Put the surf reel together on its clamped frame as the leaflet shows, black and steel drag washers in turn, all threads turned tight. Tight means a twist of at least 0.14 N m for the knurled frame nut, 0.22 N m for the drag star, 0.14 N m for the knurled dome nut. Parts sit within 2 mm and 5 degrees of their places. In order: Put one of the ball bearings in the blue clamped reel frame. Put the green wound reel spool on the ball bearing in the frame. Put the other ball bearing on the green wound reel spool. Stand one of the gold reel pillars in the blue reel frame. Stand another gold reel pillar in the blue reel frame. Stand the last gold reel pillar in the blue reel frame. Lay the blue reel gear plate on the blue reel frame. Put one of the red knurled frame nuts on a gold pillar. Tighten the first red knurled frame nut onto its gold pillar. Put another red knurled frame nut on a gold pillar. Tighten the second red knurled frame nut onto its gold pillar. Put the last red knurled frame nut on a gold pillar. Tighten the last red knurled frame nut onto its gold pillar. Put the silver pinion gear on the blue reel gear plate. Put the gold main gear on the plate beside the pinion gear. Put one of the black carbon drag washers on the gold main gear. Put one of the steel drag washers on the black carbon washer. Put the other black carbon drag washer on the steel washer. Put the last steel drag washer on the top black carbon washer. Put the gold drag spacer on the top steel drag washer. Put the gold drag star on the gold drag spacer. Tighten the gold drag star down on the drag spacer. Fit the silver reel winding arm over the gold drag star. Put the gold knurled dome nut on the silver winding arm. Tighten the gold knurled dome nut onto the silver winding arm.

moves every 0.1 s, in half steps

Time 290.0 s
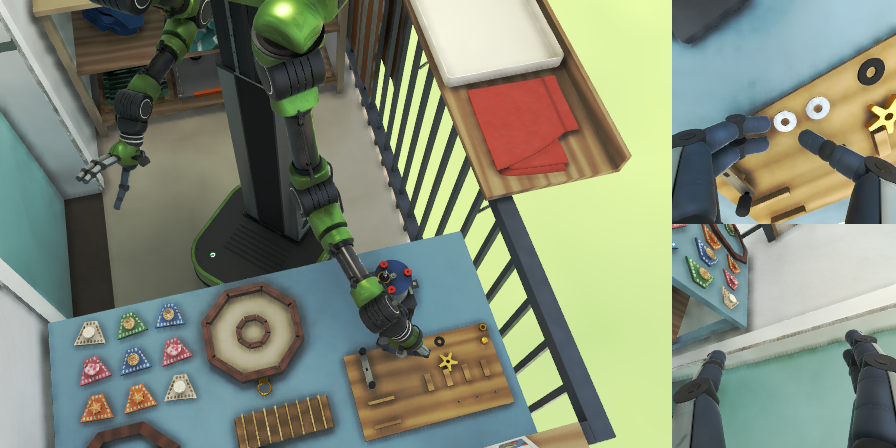C564 R366865450455514412470405500126t500425646i512574647m488574647e415834580 L560914360505600499593495465027t500523630i512479631m488478631e502852443

hold
hold
hold
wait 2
L499506501
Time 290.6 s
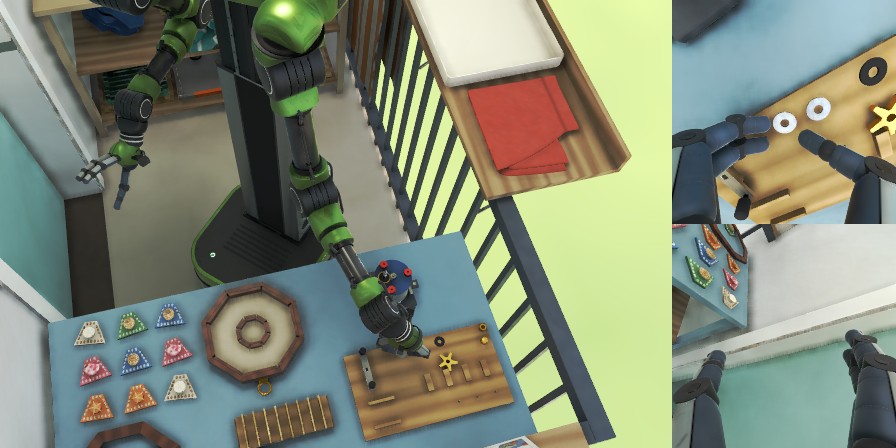C564 R366865450455514412470405500126t500425646i512574647m488574647e415834580 L560914360505600499593495465027t500523630i512479631m488478631e502852443

L501510501
L501516501
L501516501
L501516501497500500500
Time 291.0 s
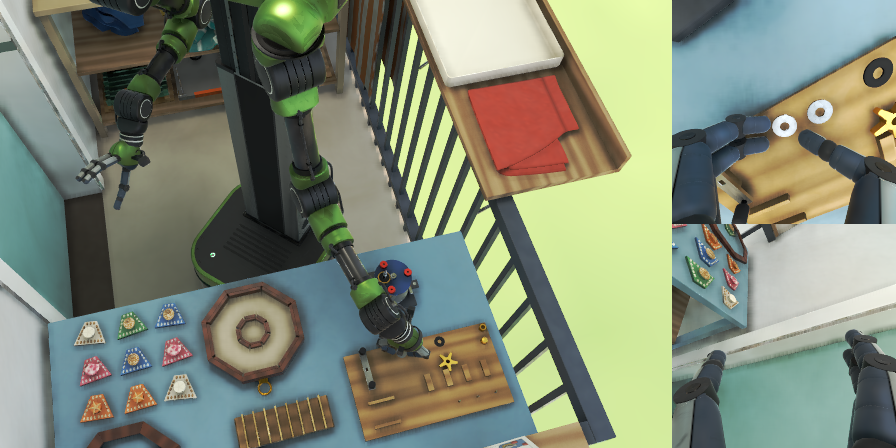C564 R366865450455514412470405500126t500425646i512574647m488574647e415834580 L561916360505600499593495465027t500523630i512479631m488478631e502852443

L501518501
L501518501
L500518500
L500516500
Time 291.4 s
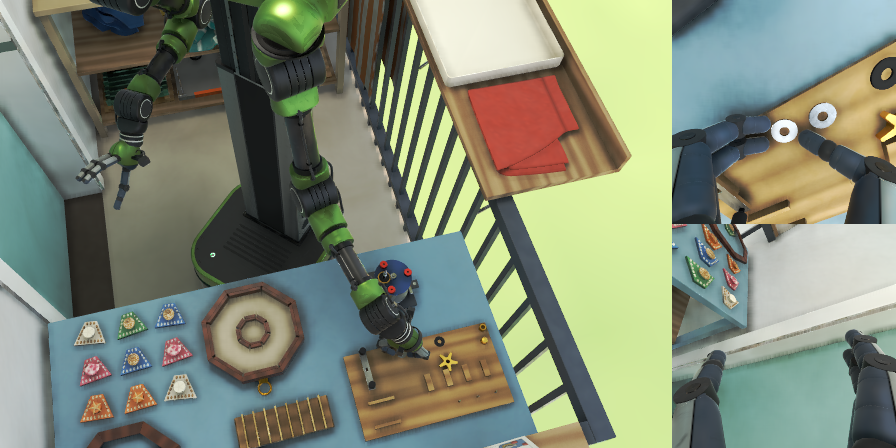C564 R366865450455514412470405500126t500425646i512574647m488574647e415834580 L561919360505600498593494465027t500523630i512479631m488478631e502852443

L500514500
L500502500
hold
hold
